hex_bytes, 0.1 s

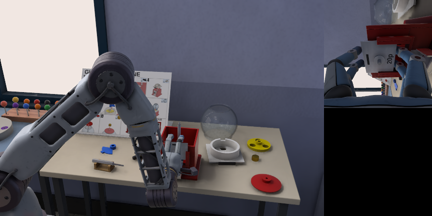R 43 608 997, 20 -1 98, 0 100 1, 65, tips 18 -44 146, 18 37 146, -18 37 147, -18 -44 146. Base. Camera 728, -1 41 91, 100 1 0

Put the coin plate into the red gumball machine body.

7F78167E5800800800681800800800800819801800810801800800800800800800
